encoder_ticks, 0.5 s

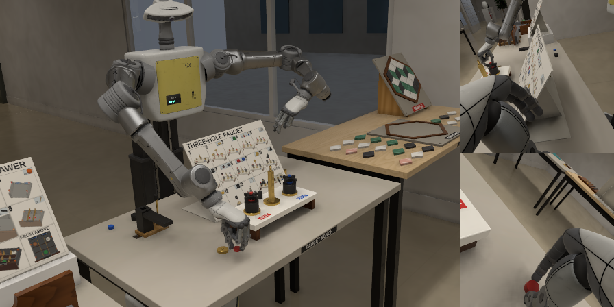R joints 77 51 -122 75 47 -5 67, 765 -302 39, 0 0 -100, 92 40 0, 7, tips 16 33 134, 17 66 136, 7 47 72, -11 44 64. L joints 35 87 -53 107 -49 65 125, 405 305 220, -41 -12 -91, -28 96 0, 54, tips 13 -16 134, 25 -86 135, 7 -86 135, -11 -44 71. Torso joints 806. Base. Camera 1692 -1121 717, -72 63 -30, 67 74 -6
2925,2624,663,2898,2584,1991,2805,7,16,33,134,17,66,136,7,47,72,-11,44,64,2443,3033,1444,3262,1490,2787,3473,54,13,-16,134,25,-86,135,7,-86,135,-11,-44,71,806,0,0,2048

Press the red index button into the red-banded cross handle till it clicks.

3039,2703,672,3104,2537,1851,2911,0,17,41,132,18,59,134,7,48,70,-11,45,62,2441,3031,1443,3260,1488,2786,3471,54,13,-15,134,25,-86,135,7,-86,135,-11,-44,72,809,0,0,2048
